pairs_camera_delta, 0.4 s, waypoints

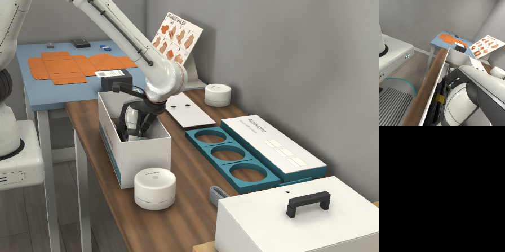R -185 55 1286, -29 90 33, -26 -40 88, 136, tips 21 -21 173, 30 153 175, 6 150 177, -17 147 173, -40 145 147. Base. Camera 655, 5 -91 -41

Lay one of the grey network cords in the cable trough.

position x=-1 y=+3 z=+1 rotation rx=+1.9 ry=+2.3 rz=-5.0 thumb thumb_x=+0 thumb_y=+16 thumb_z=+4 index index_x=+0 index_y=-5 index_z=+1 middle middle_x=+0 middle_y=+0 middle_z=+0 ring ring_x=+0 ring_y=+0 ring_z=+0 little little_x=+0 little_y=+0 little_z=+0 | base forward=+0 left=+0 turn_left=+0.0
